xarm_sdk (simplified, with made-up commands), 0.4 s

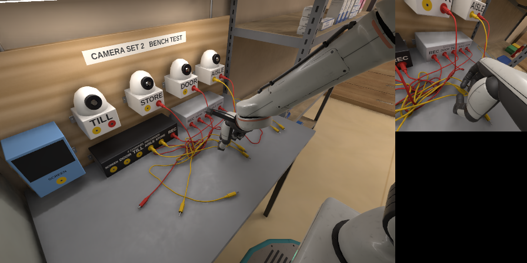R 572 -67 832, 23 14 -96, 52 -86 0, 6, tips 24 47 155, 25 87 157, 9 62 106, -14 57 94, -30 55 85. Base. Camera 240 401 1344, 55 -55 -63, -71 -71 0
arm.set_servo_cartesian([571.8, -66.8, 832.3, -179.8, -15.5, 31.0])
arm.set_gripper_position(40)
arm.move_thumb(24.1, 46.6, 155.0)
arm.move_index(24.9, 87.0, 156.7)
arm.move_middle(8.9, 61.6, 105.6)
arm.move_ring(-14.2, 57.1, 93.9)
arm.move_little(-30.1, 55.4, 84.6)
base.move(0.0, 0.0, 0.0)

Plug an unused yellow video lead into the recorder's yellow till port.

arm.set_servo_cartesian([576.4, -68.4, 822.0, -179.8, -15.6, 31.2])
arm.set_gripper_position(42)
arm.move_thumb(24.0, 46.7, 154.9)
arm.move_index(24.7, 87.1, 156.7)
arm.move_middle(8.7, 61.8, 106.0)
arm.move_ring(-14.3, 57.2, 93.9)
arm.move_little(-30.4, 55.4, 84.5)
base.move(0.0, -0.1, 0.0)
